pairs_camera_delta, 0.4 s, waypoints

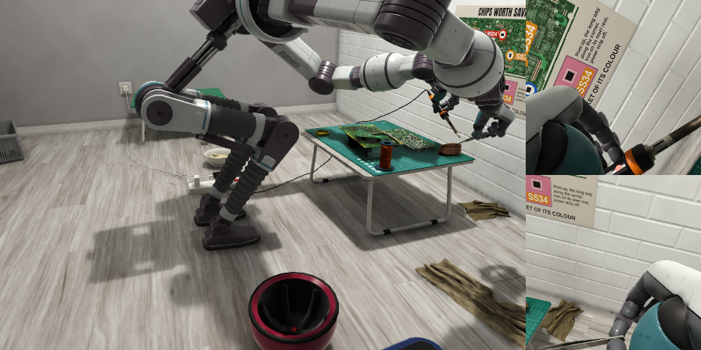R 707 -116 1272, -3 71 71, 98 -12 16, 0, tips 24 48 133, 28 65 135, 9 56 79. L 723 -272 1612, 8 60 80, -98 19 -5, 17, tips 22 -38 154, 32 -76 153, 5 -76 152. Base. Camera 843, -2 -92 -39

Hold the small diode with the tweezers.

R: position x=+0 y=+0 z=+0 grip=+1 thumb thumb_x=+1 thumb_y=+7 thumb_z=-3 index index_x=+1 index_y=-6 index_z=-4 middle middle_x=+0 middle_y=+0 middle_z=+0 | L: position x=+0 y=+0 z=+0 grip=-15 thumb thumb_x=+0 thumb_y=-18 thumb_z=-5 index index_x=+0 index_y=+8 index_z=-2 middle middle_x=+0 middle_y=+6 middle_z=-3 | base forward=+0 left=+0 turn_left=+0.0
